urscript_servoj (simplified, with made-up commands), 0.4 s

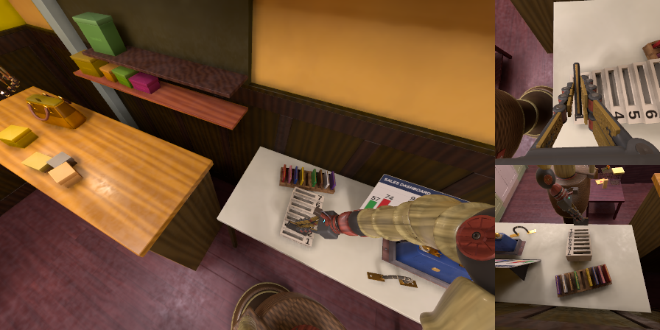R joints -16 9 30 120 -121 -37 -145, 369 247 174, -16 49 -86, 95 31 0, 12. Torso joints 309. Camera 27 244 971, 42 41 -81, 70 -72 0
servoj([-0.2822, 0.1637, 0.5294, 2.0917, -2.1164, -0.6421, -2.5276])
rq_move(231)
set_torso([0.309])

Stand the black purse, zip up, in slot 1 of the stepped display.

servoj([-0.2774, 0.2117, 0.6059, 2.0495, -2.0564, -0.6185, -2.6580])
rq_move(238)
